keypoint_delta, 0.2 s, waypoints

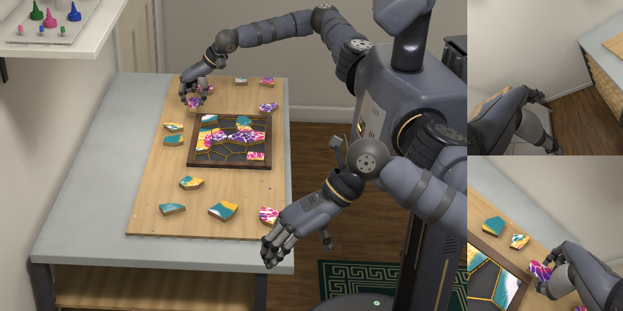R -116 964 1804, 0 100 0, -100 0 -2, 19, tips 15 23 124, 15 69 125, 6 44 66, -10 40 59, -21 40 54. L 125 787 904, 0 100 0, 98 0 20, 96, tips 15 12 123, 21 -106 124, 4 -106 125, -13 -107 122, -28 -104 102. Base. Camera 1867, 1 54 84, 100 -1 0

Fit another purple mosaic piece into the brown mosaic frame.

R527501439485499503515499492t501511498i501491498m500500498r500501498l500500499 L500500500499500499499500499 B500500500
